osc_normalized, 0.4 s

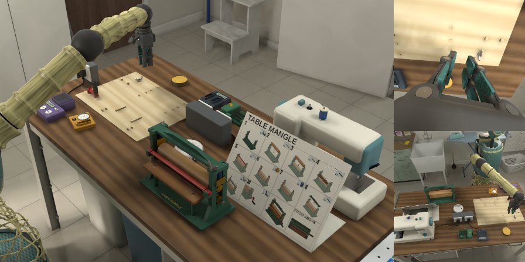R 941 -10 148, -1 0 -100, 22 98 0, 24. Base. Camera -267 -1744 1204, 54 62 -57, 75 -66 -1

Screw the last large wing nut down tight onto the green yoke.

[0.032, 0.408, -0.265, -0.009, -0.006, 0.195, 0.57, 0.000, 0.000, 0.000]
